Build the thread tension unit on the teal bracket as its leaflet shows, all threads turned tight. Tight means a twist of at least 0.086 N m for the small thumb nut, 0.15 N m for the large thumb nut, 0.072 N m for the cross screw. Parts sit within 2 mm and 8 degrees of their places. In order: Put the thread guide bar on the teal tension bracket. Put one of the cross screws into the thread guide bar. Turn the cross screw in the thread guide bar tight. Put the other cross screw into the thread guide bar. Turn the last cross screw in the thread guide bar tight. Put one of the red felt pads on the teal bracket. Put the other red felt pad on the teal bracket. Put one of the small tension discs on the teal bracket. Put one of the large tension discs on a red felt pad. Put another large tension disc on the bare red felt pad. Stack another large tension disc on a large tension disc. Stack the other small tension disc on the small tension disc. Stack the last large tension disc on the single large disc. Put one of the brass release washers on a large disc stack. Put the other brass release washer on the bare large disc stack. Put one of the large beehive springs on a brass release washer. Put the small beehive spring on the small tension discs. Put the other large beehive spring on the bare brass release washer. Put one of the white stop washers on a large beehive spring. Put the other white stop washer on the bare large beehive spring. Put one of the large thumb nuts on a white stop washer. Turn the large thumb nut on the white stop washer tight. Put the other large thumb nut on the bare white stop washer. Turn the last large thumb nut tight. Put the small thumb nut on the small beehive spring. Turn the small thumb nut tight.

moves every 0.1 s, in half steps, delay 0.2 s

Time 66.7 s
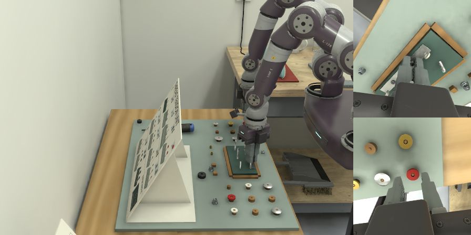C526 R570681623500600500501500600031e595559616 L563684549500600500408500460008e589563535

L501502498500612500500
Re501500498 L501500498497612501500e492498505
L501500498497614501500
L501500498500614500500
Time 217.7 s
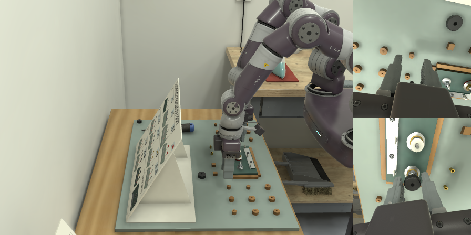C526 R552677571500600500408500460031e587561585 L539676518499600500500500600034e582563514

R503498499499388502500
R502498501499388502500
R502498501500394500500
R500498500500432500500
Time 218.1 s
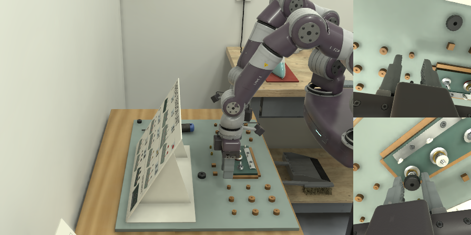C526 R552677571500600500468500405031e587561585 L539676518499600500500500600034e582563514

hold
hold
R503500502500500500486
hold
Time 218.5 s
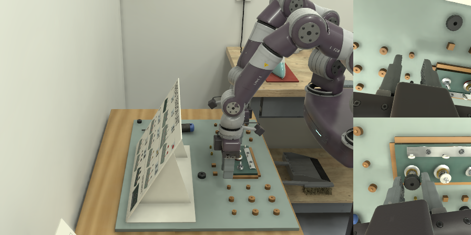C526 R552677571500600500519500402031e587561585 L539676518499600500500500600034e582563514

hold
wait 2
R503498499500502500490
hold
L502498501
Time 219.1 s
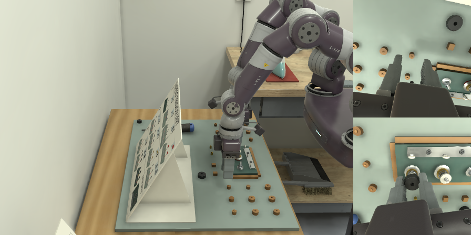C526 R552677571500600500519500402024e587561585 L539676518499600500500500600034e582563514

hold
R502498501500508500500
R502498501500546500500
R503498499500588500500
R503498499500608500500
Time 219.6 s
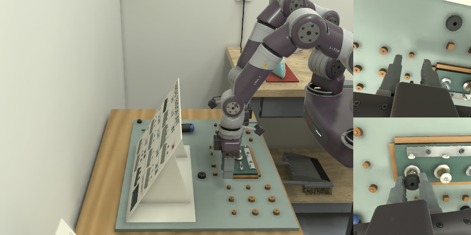C526 R552677571500600500516500401024e587561585 L539676518499600500500500600034e582563514

R503498499499612502500
R503498499500612500500
R503498499500612500500
R503498499500614500500
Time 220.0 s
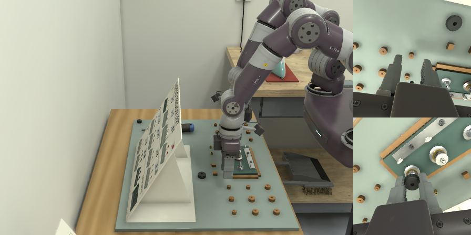C526 R552677571500600500446500416024e587561585 L539676518499600500500500600034e582563514

R503498499500612500500
R503498499500612500500
R501498498499612502500
R501498498499614502500
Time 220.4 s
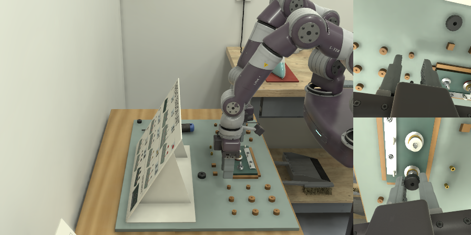C526 R552677571500600500401500483024e587561585 L539676518499600500500500600034e582563514

R501498498499614502500
R501498498499612502500
R501498498499612502500
R500498500500612500500
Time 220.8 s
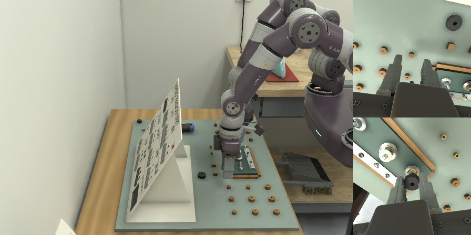C526 R552677571500600500422500563024e587561585 L539676518499600500500500600034e582563514

R500498500500612500500
R500498500499612502500
R500498500499614502500
R500498500499614502500
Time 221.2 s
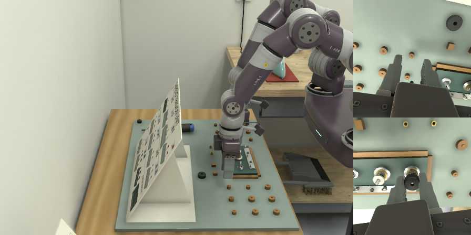C526 R552677571500600500504500600024e587561585 L539676518499600500500500600034e582563514

R500498500499612502500
R500498500499612502500
R500498500499612502500
R502498501499612502500
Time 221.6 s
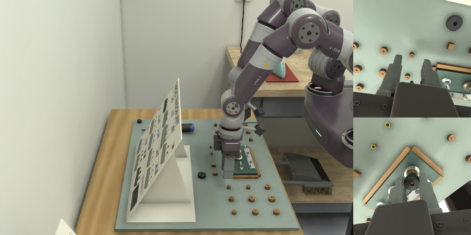C526 R552677571500600500570500571024e587561585 L539676518499600500500500600034e582563514

R502498501499612502500
R502498501499612502500
R502498501499614502500
R502498501500614500500
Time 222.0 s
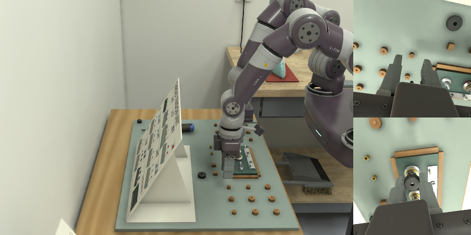C526 R552677571500600500600500496024e587561585 L539676518499600500500500600034e582563514

R502498501500606500510
R502498501500566500507
hold
hold
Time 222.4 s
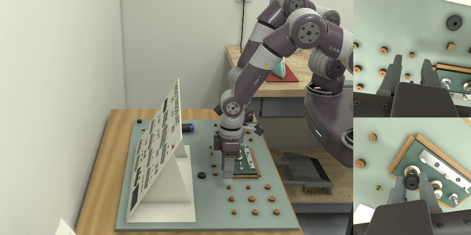C526 R552677571500600500565500424024e587561585 L539676518499600500500500600034e582563514

hold
R502500501502500501500
hold
R503498499500500500500
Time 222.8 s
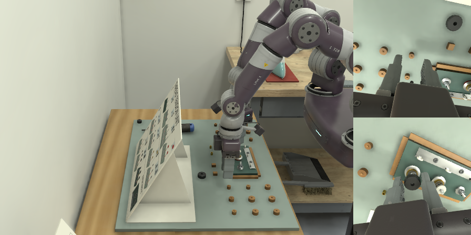C526 R552677571500600500557500418031e587561585 L539676518499600500500500600034e582563514

hold
hold
R502500501500454500500
R502500501500406500500
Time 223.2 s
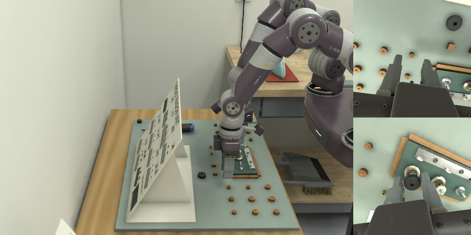C526 R552677571500600500557500418031e588561585 L539676518499600500500500600034e582563514

R502498501500388500500
R502498501500388500500
R502498501500388500500
R502498501500386500500
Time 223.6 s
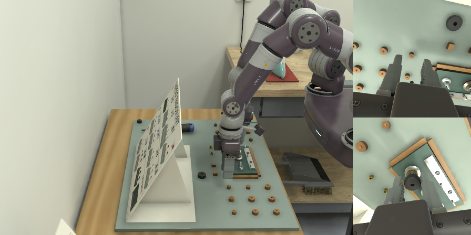C526 R552677571500600500595500468031e587561585 L539676518499600500500500600034e582563514

R502498501500388500500
R503498499500388500500
R503498499500386500500
R502500501500388500500
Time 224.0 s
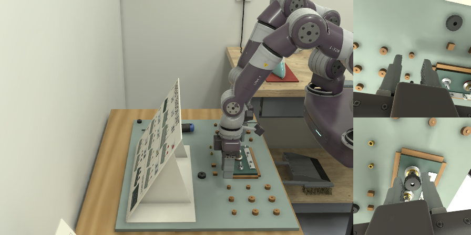C526 R552677571500600500587500549031e588561585 L539676518499600500500500600034e582563514

R502500501500388500500
R502498501500388500500
R502498501502386501500
R502498501502386501500
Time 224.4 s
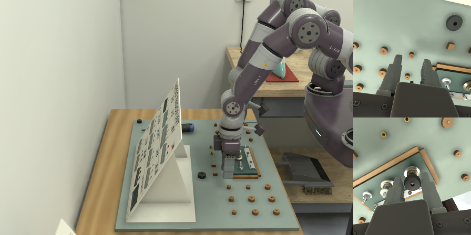C526 R552677571500600500522500598031e588561585 L539676518499600500500500600034e582563514

R503498499501388498500
R502498501501388498500
R502500501500386500500
R502500501500388500500
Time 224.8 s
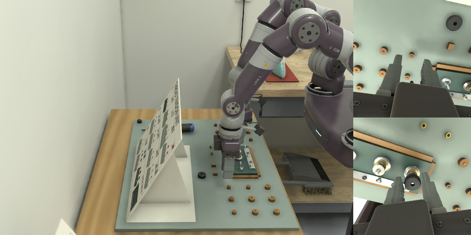C526 R552677571500600500442500581031e588561585 L539676518499600500500500600034e582563514

R502498501500388500500
R502498501500388500500e495496497 Le500502500
R502498501500386500500
R501498498499388502500
